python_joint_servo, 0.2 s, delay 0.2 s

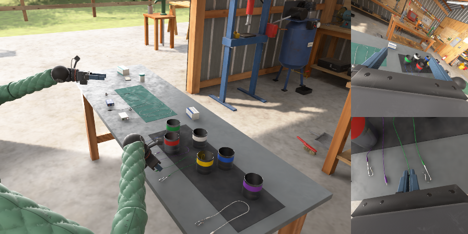R joints 53 57 -61 117 41 -78 -118, 783 -301 30, 56 -5 -83, -10 -100 0, 5. L joints 48 54 -41 125 34 -38 -125, 798 184 314, 84 -54 -10, -50 -82 27, 110. Torso joints 654. Camera 169 -1083 833, 59 65 -48, 75 -66 3
right.servo_j([0.925, 0.987, -1.073, 2.045, 0.712, -1.365, -2.059])
right.gripper.move(0.005)
left.servo_j([0.845, 0.949, -0.712, 2.182, 0.600, -0.664, -2.187])
left.gripper.move(0.110)
torso.move(0.654)

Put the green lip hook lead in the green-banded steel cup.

right.servo_j([1.021, 1.013, -1.017, 2.088, 0.835, -1.460, -2.099])
right.gripper.move(0.000)
